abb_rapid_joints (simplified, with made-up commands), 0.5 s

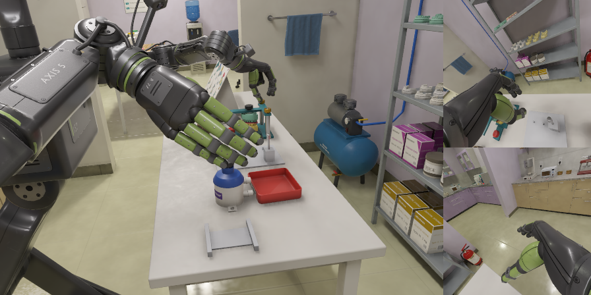R joints 94 80 -63 142 55 -106 141, 419 -345 328, 73 18 -66, 24 -97 0, 96, tips 15 -12 123, 21 106 124, 4 106 125, -13 107 122, -28 104 102. L joints 86 40 -76 100 40 -93 86, 601 210 215, 25 0 -97, -84 -51 -21, 32, tips 15 -23 125, 23 -70 126, 7 -70 125, -10 -40 66, -21 -39 59. Torso joints 435. Base. Camera 355 -784 497, 9 91 -41, 99 -13 -6
T_ROB_R: MoveAbsJ [94.2,79.6,-63.0,142.2,54.6,-105.6,140.8], v10, fine, tool0;
T_ROB_R: g_MoveTo 96.0;
T_ROB_R: Set_thumb [15.0,-12.0,123.1];
T_ROB_R: Set_index [21.1,105.7,124.2];
T_ROB_R: Set_middle [4.0,106.4,125.3];
T_ROB_R: Set_ring [-12.5,106.7,121.6];
T_ROB_R: Set_little [-28.1,104.4,102.2];
T_ROB_L: MoveAbsJ [86.2,40.1,-76.1,100.3,39.7,-92.6,86.1], v10, fine, tool0;
T_ROB_L: g_MoveTo 31.9;
T_ROB_L: Set_thumb [15.2,-23.2,124.5];
T_ROB_L: Set_index [23.4,-69.9,125.7];
T_ROB_L: Set_middle [6.5,-70.4,125.2];
T_ROB_L: Set_ring [-10.1,-40.1,66.2];
T_ROB_L: Set_little [-21.5,-39.0,59.5];
Set_torso [435.0];
Set_base [0.0,0.0,0.0];

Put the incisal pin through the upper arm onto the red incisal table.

T_ROB_R: MoveAbsJ [93.9,79.5,-62.2,142.2,54.9,-105.9,140.7], v10, fine, tool0;
T_ROB_R: Set_thumb [14.9,-12.0,123.1];
T_ROB_R: Set_index [21.1,105.6,124.2];
T_ROB_R: Set_ring [-12.6,106.7,121.6];
T_ROB_L: MoveAbsJ [83.9,31.1,-78.9,88.1,47.4,-90.5,78.5], v200, fine, tool0;
T_ROB_L: g_MoveTo 31.8;
T_ROB_L: Set_thumb [15.4,-22.9,124.6];
T_ROB_L: Set_index [23.4,-69.2,125.6];
T_ROB_L: Set_middle [6.5,-69.7,125.4];
T_ROB_L: Set_ring [-9.7,-40.1,66.0];
T_ROB_L: Set_little [-21.1,-39.0,59.4];
Set_torso [433.6];
Set_base [0.0,-0.1,0.0];
